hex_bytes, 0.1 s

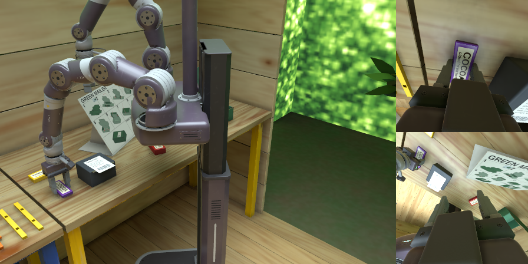R -445 474 1373, 1 100 0, -10 0 100, 70. L -534 806 1126, -1 100 0, 69 0 73, 45. Base. Camera 826, 0 45 90, 100 -1 0

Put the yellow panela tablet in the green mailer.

80080080080080080041C7FD7FD749800800800939800800800
